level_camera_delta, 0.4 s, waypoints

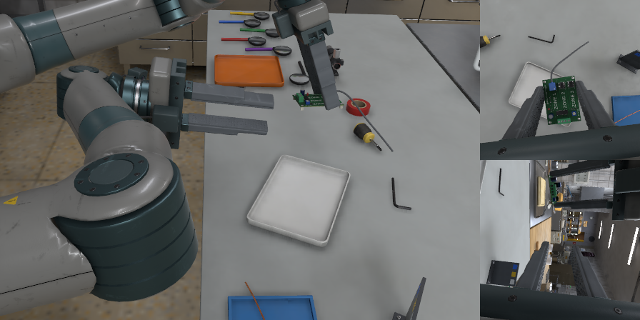R 50 371 598, 99 11 5, 11 -99 -8, 37. L 164 394 707, 38 92 -10, 15 -16 -98, 54. Camera 652, 3 61 79, 100 -4 0

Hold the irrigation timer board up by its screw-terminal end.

R529495528479512483499 L513467454498475499490
